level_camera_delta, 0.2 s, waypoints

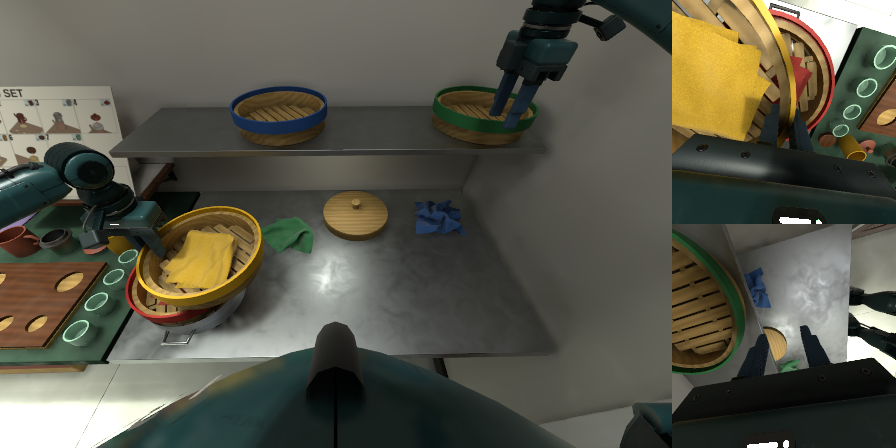R 316 192 473, 0 100 0, 1 0 -100, 45. L -386 417 326, 0 100 1, -100 0 -2, 14. Base. Head 0 46. Camera 612, 0 72 70, 100 0 0

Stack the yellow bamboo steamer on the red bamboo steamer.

R500500500500498500500 L433518503499500500486 B499500500 E501500
